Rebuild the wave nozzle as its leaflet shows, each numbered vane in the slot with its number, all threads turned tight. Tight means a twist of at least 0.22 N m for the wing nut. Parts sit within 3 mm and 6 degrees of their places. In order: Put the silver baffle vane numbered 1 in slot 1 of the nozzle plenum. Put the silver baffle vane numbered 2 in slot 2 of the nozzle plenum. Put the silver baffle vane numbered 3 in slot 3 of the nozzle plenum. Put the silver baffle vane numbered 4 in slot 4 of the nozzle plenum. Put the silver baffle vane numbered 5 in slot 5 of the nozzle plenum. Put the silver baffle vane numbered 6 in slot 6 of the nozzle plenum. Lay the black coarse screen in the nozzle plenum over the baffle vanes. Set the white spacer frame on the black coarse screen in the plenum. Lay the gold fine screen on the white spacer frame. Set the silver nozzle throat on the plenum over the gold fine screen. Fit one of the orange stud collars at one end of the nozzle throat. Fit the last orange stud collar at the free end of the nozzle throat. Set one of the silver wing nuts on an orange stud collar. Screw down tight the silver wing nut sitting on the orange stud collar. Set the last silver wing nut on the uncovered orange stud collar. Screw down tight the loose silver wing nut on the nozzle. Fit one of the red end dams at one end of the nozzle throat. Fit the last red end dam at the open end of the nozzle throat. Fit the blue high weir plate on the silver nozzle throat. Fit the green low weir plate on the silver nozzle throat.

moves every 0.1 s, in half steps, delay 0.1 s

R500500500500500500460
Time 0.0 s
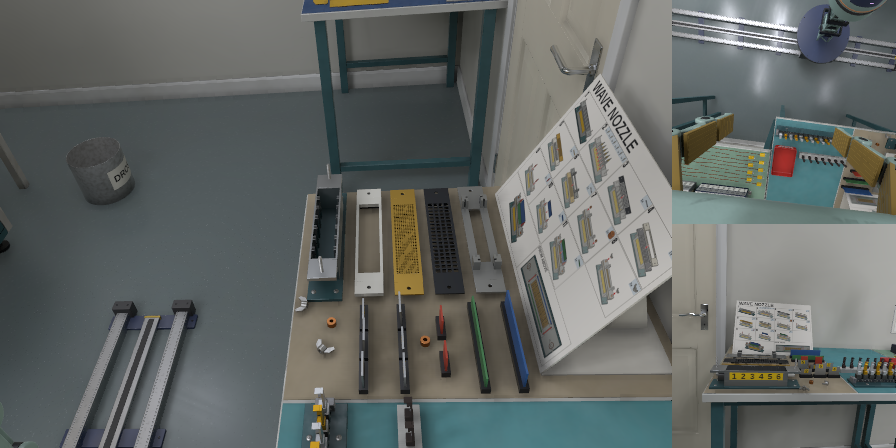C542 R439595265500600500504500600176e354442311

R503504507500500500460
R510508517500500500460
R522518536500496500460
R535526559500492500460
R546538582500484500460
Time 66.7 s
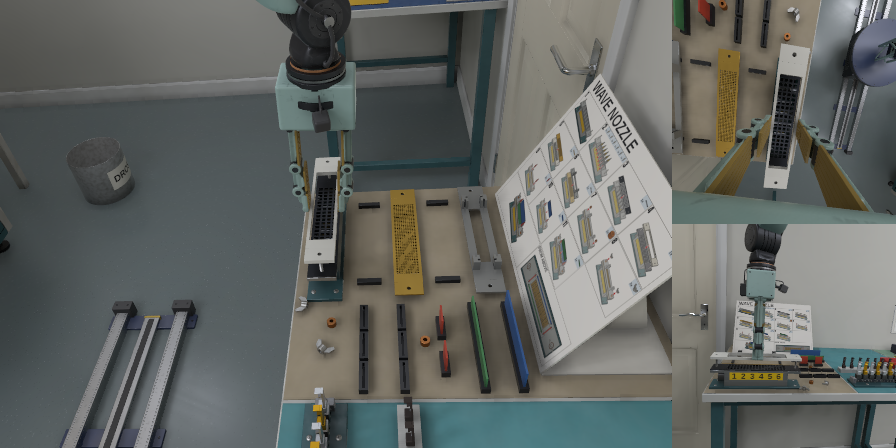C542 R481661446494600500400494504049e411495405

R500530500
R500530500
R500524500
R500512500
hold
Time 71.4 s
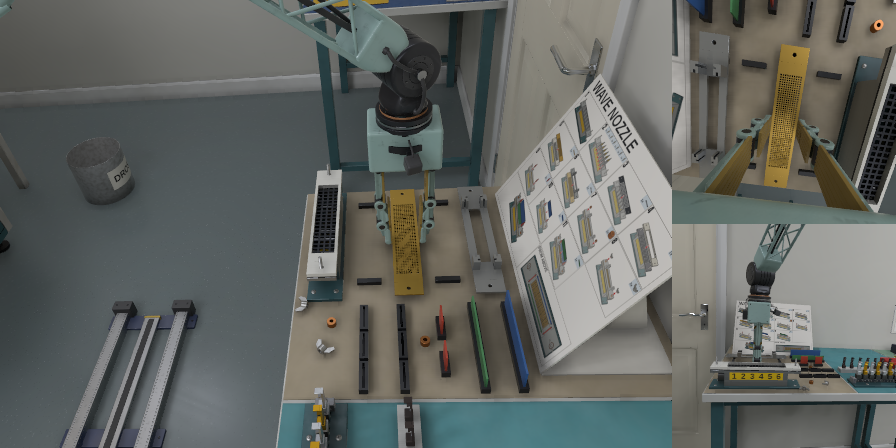C542 R518682444500600500400500504049e431527405

R500438500
R496410499
R477394499
R453396502
R416422504
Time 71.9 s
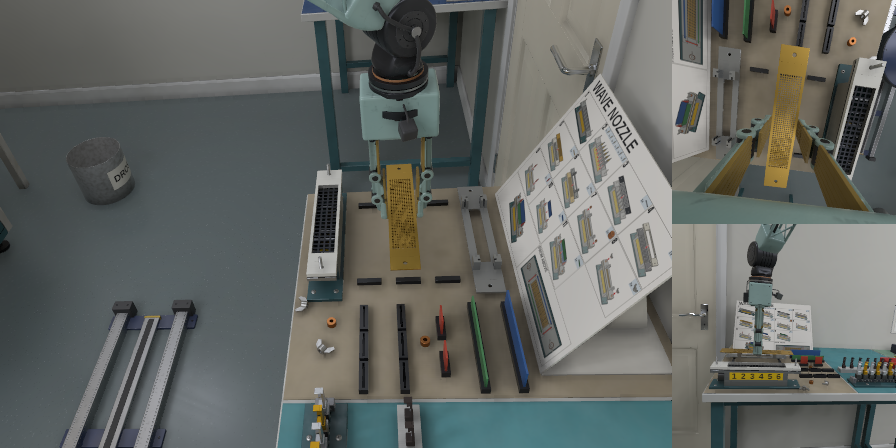C542 R511658444502600501400502504049e423510402

R388452505
R380482504
R390492503498500506500
R411502500
R432506500
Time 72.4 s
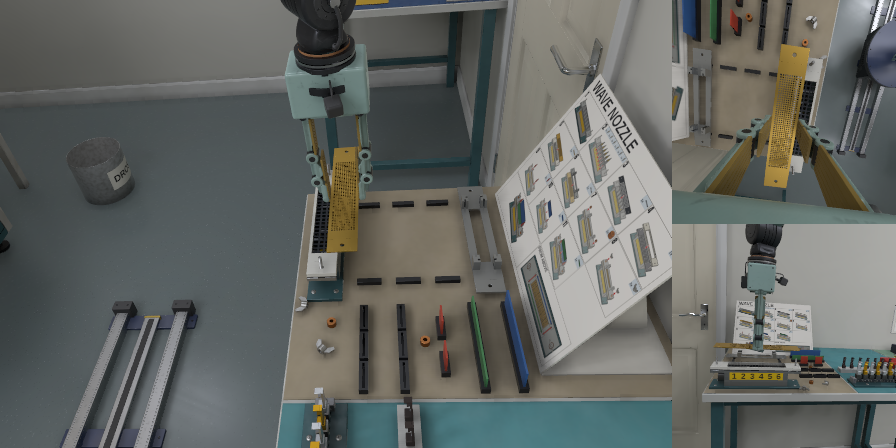C542 R485655445502600500400502504049e408490404

R461516500
R483524501
R497524501
R500514500
R500504500
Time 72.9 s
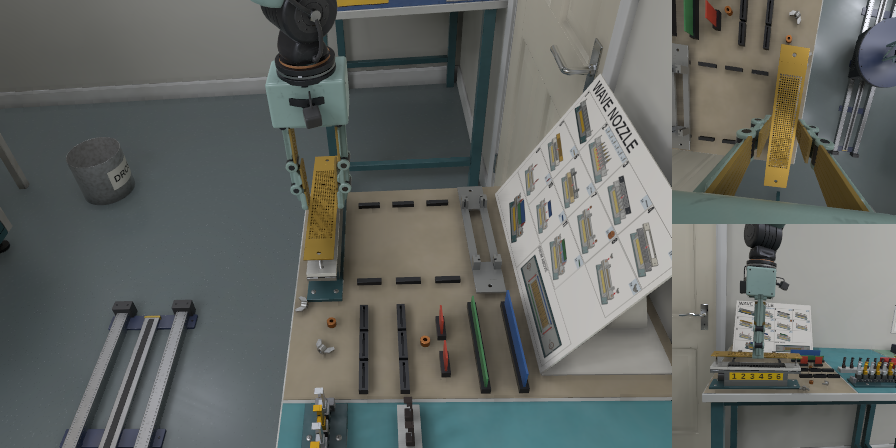C542 R481659446500600500400500504049e408491405

R500502500
hold
R500500500
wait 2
R500504500
R499508502
R499512502
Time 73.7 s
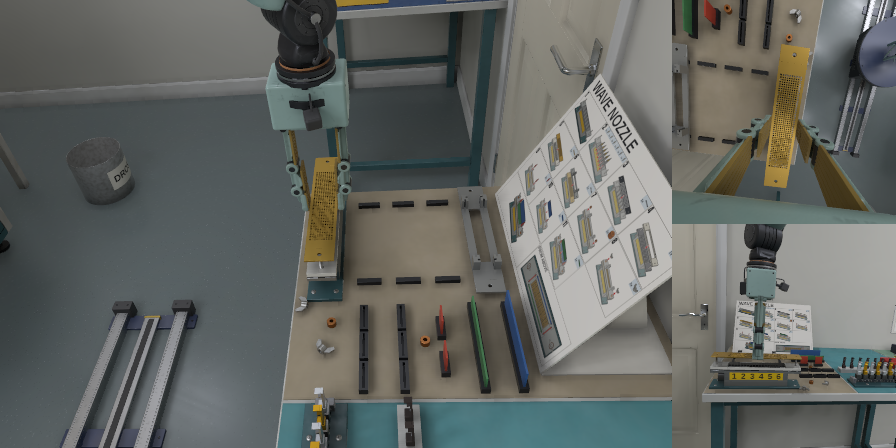C542 R481660446500600500400500504049e408492405

R499512502
R500518500
R500524500
R500524500
R500518500
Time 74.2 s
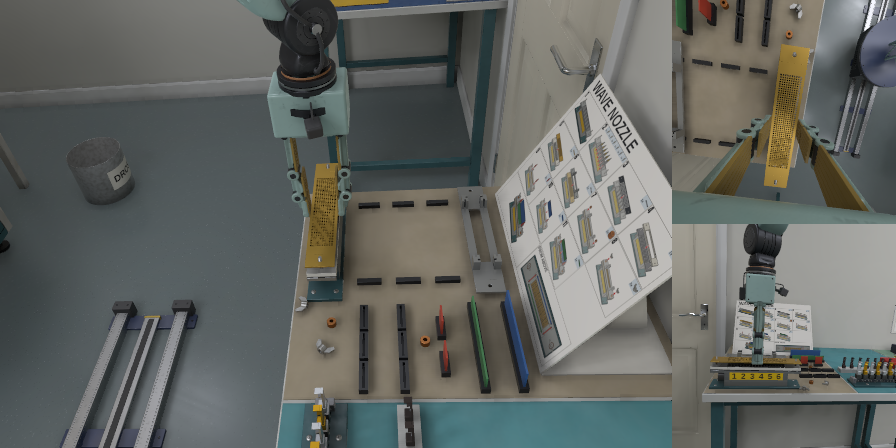C542 R481665446500600500400500504049e410495407

R500510500
hold
hold
R500498500
R500500500500500500510
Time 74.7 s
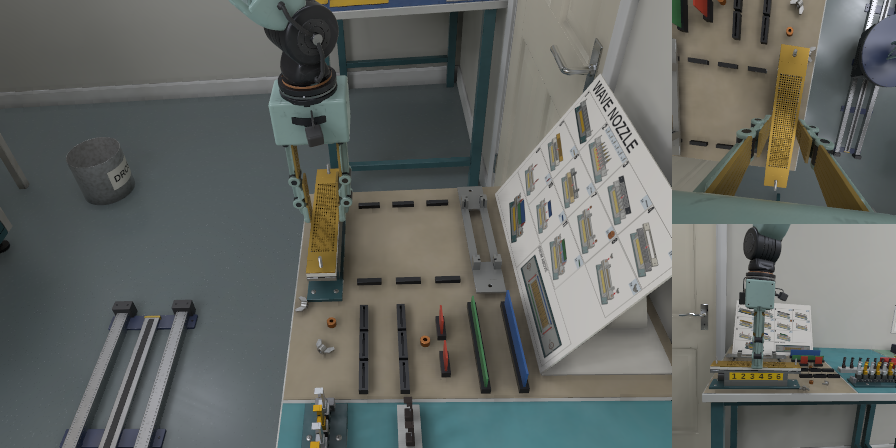C542 R481667446500600500400500504049e411496407

R500500500500500500508
hold
hold
R500498500
R500488500
R503476499
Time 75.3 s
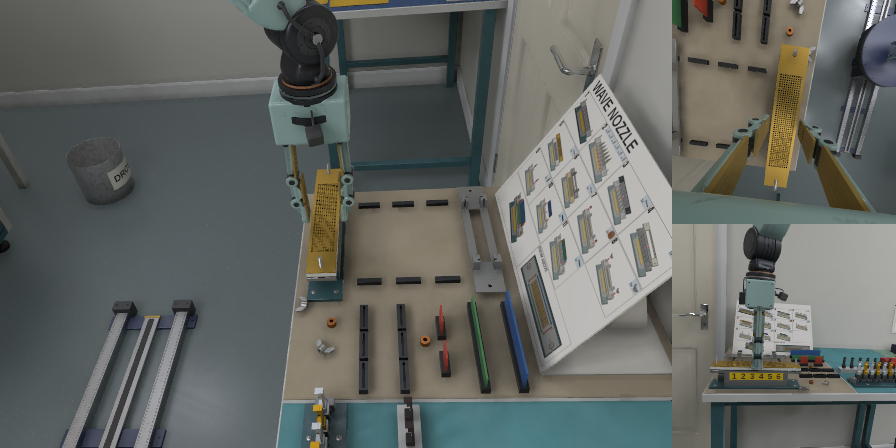C542 R481666446500600500400500504058e410495407

R514466500
R533466498
R564478497
R593492495
R619504495
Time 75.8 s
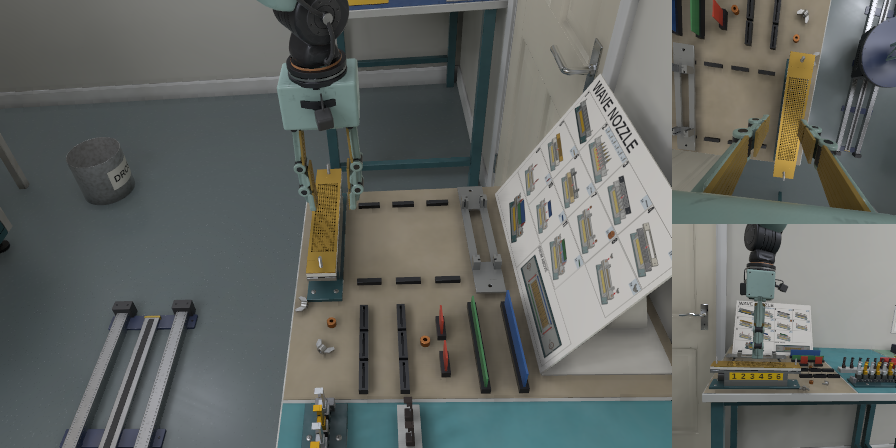C542 R490659445500600500400500504058e414498404

R630504496
R636502495
R636502495
R630504496
R620506496
